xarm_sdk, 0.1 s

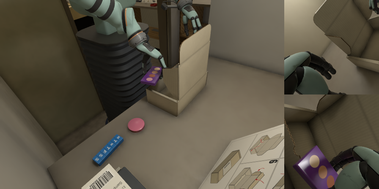R 431 -189 956, 4 -20 -98, 96 28 -1, 51, tips 13 8 105, 17 71 106, 3 72 105. L 429 81 1007, 16 -7 -99, -90 40 -17, 40, tips 13 -13 105, 18 -66 105, 3 -65 105. Base. Camera 775 -571 1286, -57 52 -63, 74 66 -12
right.set_servo_cartesian([431.2, -188.9, 956.2, -179.2, 11.9, 106.3])
right.set_gripper_position(536)
right.move_thumb(13.3, 7.9, 104.7)
right.move_index(17.2, 71.0, 105.7)
right.move_middle(3.3, 71.7, 105.4)
left.set_servo_cartesian([429.3, 81.5, 1007.1, -170.1, 0.0, -113.9])
left.set_gripper_position(420)
left.move_thumb(13.0, -13.1, 104.5)
left.move_index(17.8, -65.7, 105.3)
left.move_middle(3.0, -65.2, 105.3)
base.move(0.0, 0.0, 0.0)

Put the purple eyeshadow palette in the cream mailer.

right.set_servo_cartesian([456.3, -144.5, 949.8, -179.8, 12.2, 97.2])
right.set_gripper_position(383)
right.move_thumb(14.3, 27.9, 102.5)
right.move_index(16.8, 57.4, 104.7)
right.move_middle(3.5, 65.1, 104.4)
left.set_servo_cartesian([428.6, 82.3, 1007.7, -170.0, -0.1, -113.9])
left.move_thumb(13.0, -13.0, 104.5)
left.move_index(17.9, -65.6, 105.4)
left.move_middle(3.0, -65.1, 105.3)
